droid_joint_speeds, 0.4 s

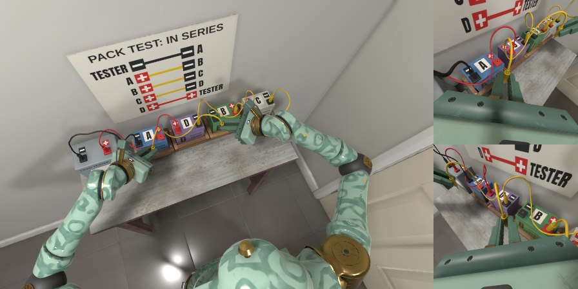R joints 78 51 -50 115 -127 71 -13, 600 -141 175, 55 59 -60, 75 -65 5, 11. L joints 82 49 -55 113 -125 69 -13, 602 118 169, 51 -61 -60, -79 -61 -5, 11. Torso joints 194. Base. Camera 255 54 922, 36 -17 -92, -36 -93 4

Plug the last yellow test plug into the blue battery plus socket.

[-0.41, -0.02, 0.28, 0.05, -0.09, -0.45, 0.22, 1.00, -0.31, -0.16, 0.12, 0.05, -0.34, -0.44, 0.43, 1.00, 0.003, 0.000, 0.000, 0.000]
